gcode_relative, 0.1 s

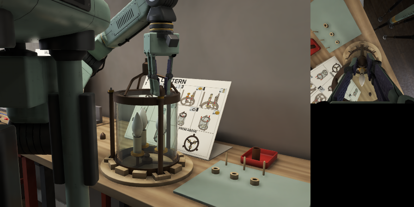R 391 -268 272, 0 0 -100, -48 88 0, 23. Base. Camera -378 -348 367, 98 12 -18, 12 -99 0

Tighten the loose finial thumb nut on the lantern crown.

G91 G1 X0.9 Y0.0 Z0.0 A0.0 B0.0 C-11.7 S18.2
